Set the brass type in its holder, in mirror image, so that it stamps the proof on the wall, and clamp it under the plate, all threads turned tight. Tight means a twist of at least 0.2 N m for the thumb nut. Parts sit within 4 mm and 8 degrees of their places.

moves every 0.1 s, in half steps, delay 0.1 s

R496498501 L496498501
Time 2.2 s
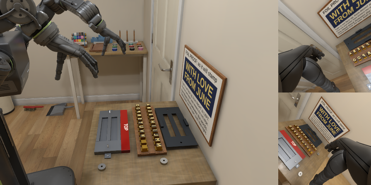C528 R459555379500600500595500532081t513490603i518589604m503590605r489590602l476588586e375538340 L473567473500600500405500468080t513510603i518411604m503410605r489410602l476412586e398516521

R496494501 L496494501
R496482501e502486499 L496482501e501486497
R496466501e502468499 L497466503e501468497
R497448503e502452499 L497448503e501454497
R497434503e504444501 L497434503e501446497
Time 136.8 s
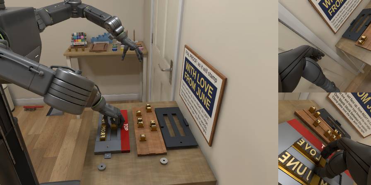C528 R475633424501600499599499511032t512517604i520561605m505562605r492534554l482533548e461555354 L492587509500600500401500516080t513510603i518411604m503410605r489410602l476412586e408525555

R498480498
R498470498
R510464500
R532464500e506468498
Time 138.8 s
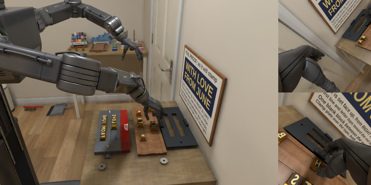C528 R518626427500600500600500509032t513517604i520561605m505562605r492534555l482533550e465548363 L492587509500600500401500516080t513510603i518411604m503410605r489410602l476412586e408525555

R496534502
R498526500t500504500i500495500m500494500
R498514498t500504500i500495500m500494500
Rt500504500i500495500m500494500
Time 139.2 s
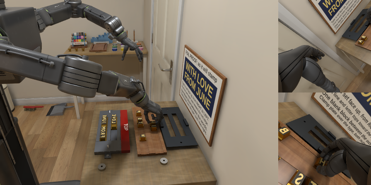C528 R518631428500600500600500510021t513522604i520555605m505555606r492534555l482533550e465550365 L492587510500600500401500516080t513510603i518411604m503410605r489410602l476412586e408525555

Rt500504500i500495500m500494500
Rt500503499i500499499m500498498
Rt501512497i499495498m500495497r500500499l501500498
Rt502519493i499492497m499491495r500500497
Rt502521493i499491497m499490496
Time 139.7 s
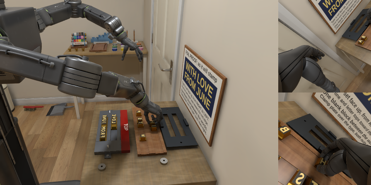C528 R518631428500600500600500510016t513524604i520553605m506552605r492534555l482533549e465551365 L492587510500600500401500516080t513510603i518411604m503410605r489410602l476412586e408525555

R498498498i499490497m499489496l501500498
R498492498r500500498
R498484498r500500498l500500498
R498470498r500500498l500500498
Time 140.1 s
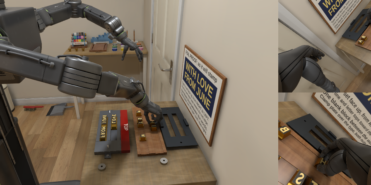C528 R518631428500600500600500510015t513524604i520552605m505551605r492534552l483533547e465551365 L492587510500600500401500516080t513510603i518411604m503410605r489410602l476412586e408525555

R494458498
R476456492r500500498l500500498
R452460486e496470466
R420474480e492480458
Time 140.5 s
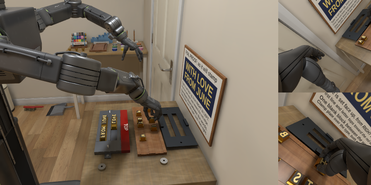C528 R516625427500600500600500510015t513524604i520552605m505551606r492533550l482533545e465548363 L492587510500600500401500516080t513510603i518411604m503410605r489410602l476412586e408525555

R396486476r500501499l500501499e488488452
R380494472e484498450
R372496472e482504450
R370498470m500490495r499501499l500501499e482508456
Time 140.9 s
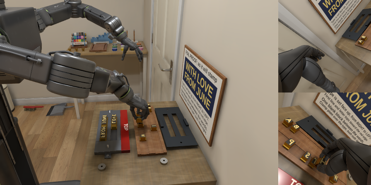C528 R501623424501600500600499510015t513524604i520552605m505551606r492534548l482534544e464545355 L492587509500600500401500516080t513510603i518411604m503410605r489410602l476412586e408525555

R372502472e484510462
R388510474e486518474
R408518478e488522482
R438518486r500501499l500501500e494516492
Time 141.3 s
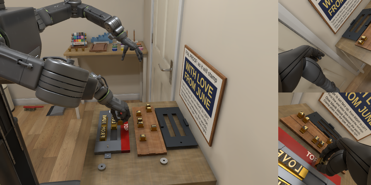C528 R482623420501600500600499510015t513524604i520552605m506551605r491535548l482534543e461547349 L492587509500600500401500516080t513510603i518411604m503410605r489410602l476412586e408525555

Re496512496
hold
hold
hold
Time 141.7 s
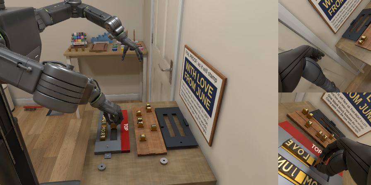C528 R476625419500600500600500510015t513524604i520552605m506551605r491536547l482535543e460549347 L492587509500600500401500516080t513510603i518411604m503410605r489410602l476412586e408525555

hold
R496508500
R496518500500496500500
R498526502
R498528502
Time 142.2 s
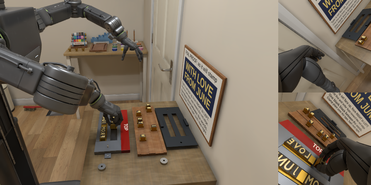C528 R476627419500600500599500510015t513524604i520552605m506551605r491536547l481535543e460550348 L492587509500600500401500516080t513510603i518411604m503410605r489410602l476412586e408525555

R498526500
R498520500
R498512502
hold
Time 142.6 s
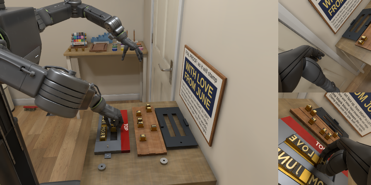C528 R476631419500600500599500512015t513524604i520552605m506552605r491536547l482535543e459553349 L492587509500600500401500516080t513510603i518411604m503410605r489410602l476412586e408525555

R496502502
hold
hold
R498500500t501511497i499495499m499495498
Rt501500500i500499500m500499500
